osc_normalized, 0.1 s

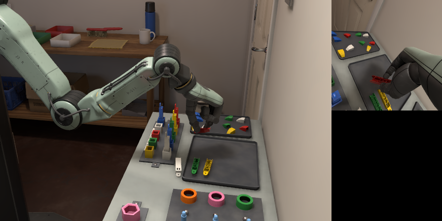R 661 244 118, -1 3 -100, 66 76 1, 3, tips 20 39 148, 21 70 149, 8 54 76, -13 51 68. Base. Camera 1019 -648 617, -43 80 -42, 88 48 1

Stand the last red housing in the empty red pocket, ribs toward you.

[-0.126, 0.022, 0.071, -0.070, -0.115, 0.133, 1.00, 0.000, 0.000, 0.000, 0.000, 0.000, 0.000, 0.000, 0.000, 0.000, 0.000, 0.000, 0.000, 0.000, 0.000, 0.000]
